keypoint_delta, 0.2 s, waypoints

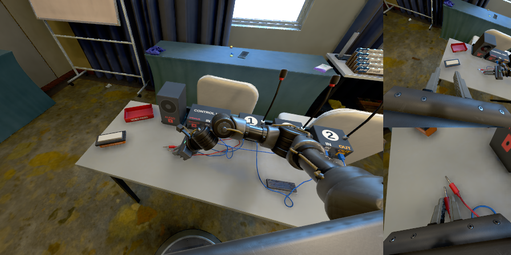R -74 592 381, -61 77 21, 32 0 95, 12. L -509 222 229, 12 67 73, 99 -1 -16, 33. Base. Head -9 48. Camera 610, 0 74 67, 100 0 0

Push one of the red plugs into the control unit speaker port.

R500497500505500512497500488 L500500500 B500500500 E501500
